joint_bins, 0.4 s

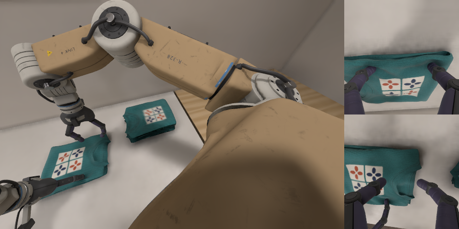R joints 110 -5 -125 58 -59 40 -76, 478 -63 80, -5 15 -99, -56 -82 -10, 56, tips 0 -36 146, 0 36 147. L joints 102 16 -111 106 -59 -14 53, 434 97 26, 31 -18 -93, 56 83 3, 95, tips 0 56 146, 0 -56 147. Torso joints 433. Base. Head -54 49. Camera 74 -63 498, 38 -53 -76, -81 -58 0

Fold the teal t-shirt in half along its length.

125 129 131 130 129 129 129 114 128 128 128 128 128 128 123 132 127 124 135 129 119 191 128 128 128 128 128 128 128 128 128 128 128 128
